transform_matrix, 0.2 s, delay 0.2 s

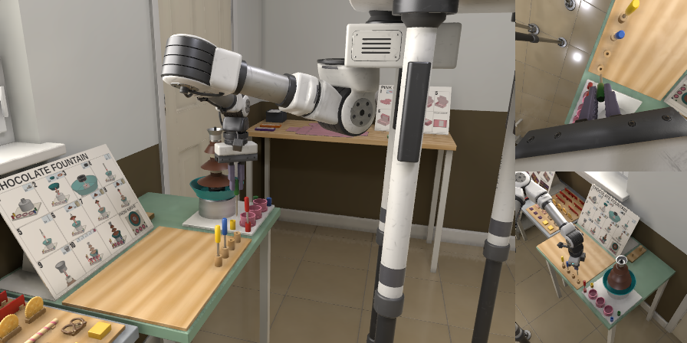R 536 -115 181, -1 4 -100, 82 58 2, 13. Base. Camera 176 947 562, 26 -92 -29, -96 -27 0
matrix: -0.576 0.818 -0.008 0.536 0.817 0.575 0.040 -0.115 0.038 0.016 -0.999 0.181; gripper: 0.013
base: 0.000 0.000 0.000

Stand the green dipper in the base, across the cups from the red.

matrix: -0.583 0.813 -0.012 0.537 0.812 0.583 0.031 -0.141 0.032 0.009 -0.999 0.235; gripper: 0.000
